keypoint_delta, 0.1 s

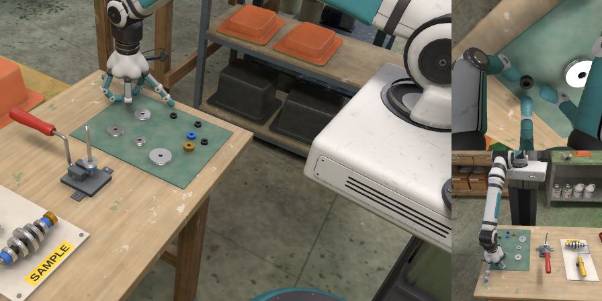R -183 700 991, 0 100 0, -46 0 -89, 36, tips 0 -26 132, 113 -36 129, 15 21 133, -15 21 133, -110 -35 132. Base. Camera 709, 8 65 76, 99 -12 0

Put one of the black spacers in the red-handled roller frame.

R500511500501501503497501495t500499500i500500500m500500500r501500500l496499496 B500500500
